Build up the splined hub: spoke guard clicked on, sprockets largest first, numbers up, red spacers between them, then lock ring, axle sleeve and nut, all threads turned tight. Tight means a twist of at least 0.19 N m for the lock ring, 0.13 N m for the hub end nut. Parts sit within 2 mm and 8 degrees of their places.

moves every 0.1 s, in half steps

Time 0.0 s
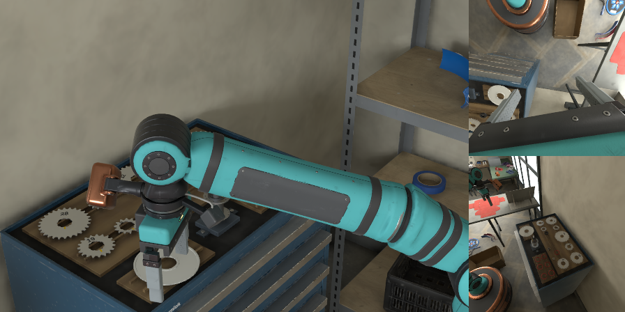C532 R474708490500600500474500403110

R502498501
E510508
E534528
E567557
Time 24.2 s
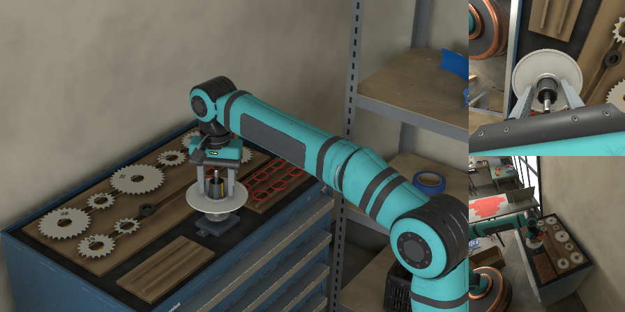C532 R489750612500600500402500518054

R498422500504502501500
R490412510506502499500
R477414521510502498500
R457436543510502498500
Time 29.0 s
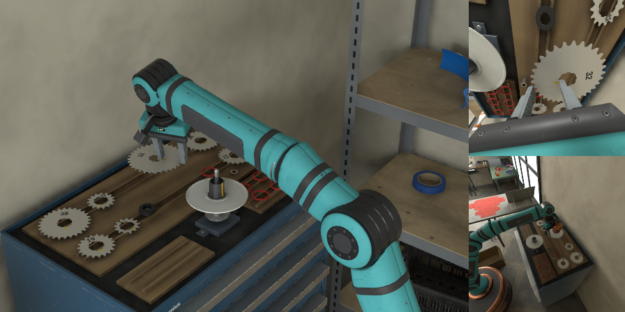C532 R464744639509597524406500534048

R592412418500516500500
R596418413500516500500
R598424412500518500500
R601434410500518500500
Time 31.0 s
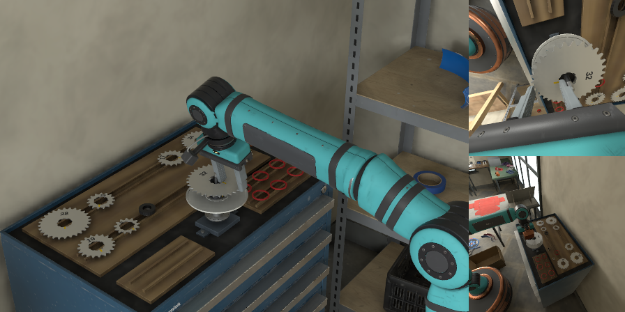C532 R498742607516597520422500562048

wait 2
R502498496
hold
R500498497500500500510
R502498499500500500503
hold
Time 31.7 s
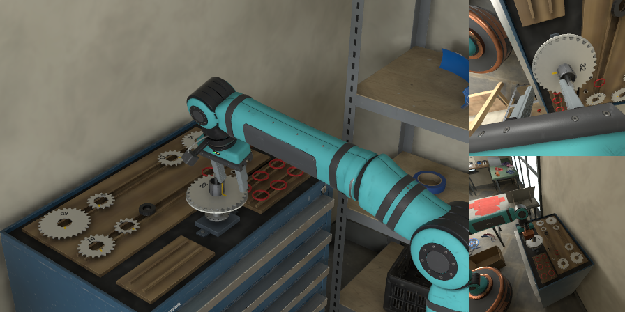C532 R498742607516597520422500562051

hold
hold
hold
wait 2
R505490493
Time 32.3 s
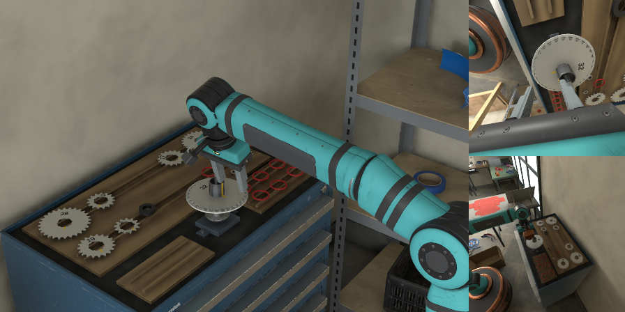C532 R498742607516597520422500562051

R511482494
R519478508498500501500
R530484528497500502500
R542500556494500505500
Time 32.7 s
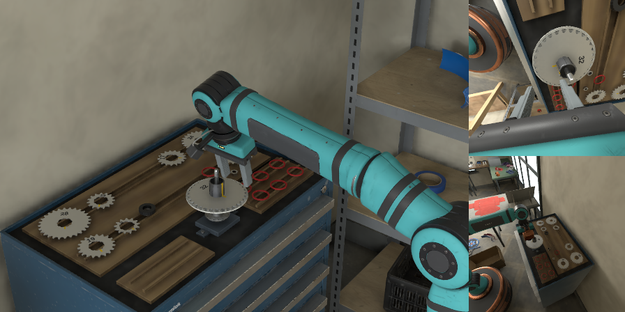C532 R500740609515597519422500562051

R552516576491500507497
R562530591489500509500
R567542598489502509500
R569550601490502510500
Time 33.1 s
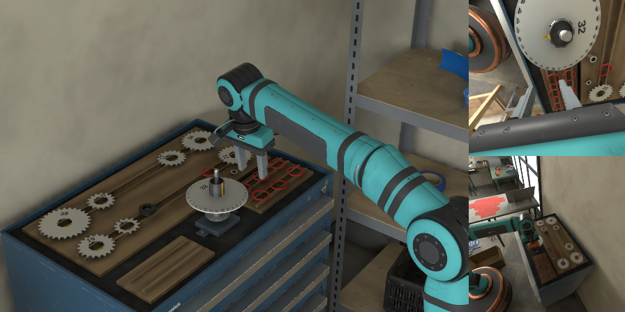C532 R511745625510599512422500562048

R568554599490502510500
R565556591490500510500
R558558582489500509500
R547556565489500509500
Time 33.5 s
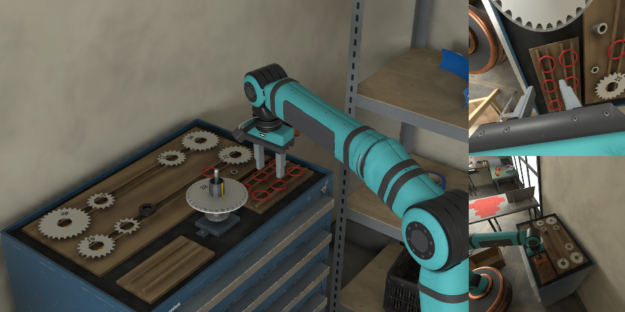C532 R521755640505600506422500563048

R536550548489500509500
R521540529491500507500
R513528513494500505500
R505516503
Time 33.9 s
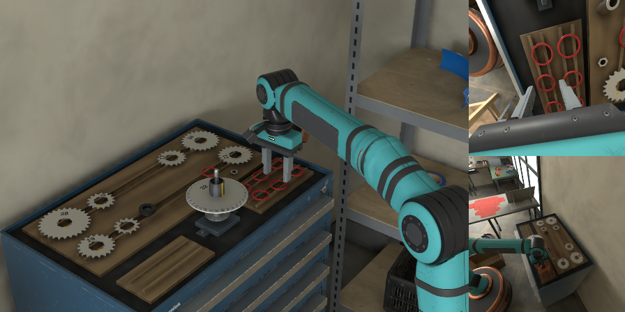C532 R524762646501600500422500562048

hold
hold
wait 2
R503498497
R503502497
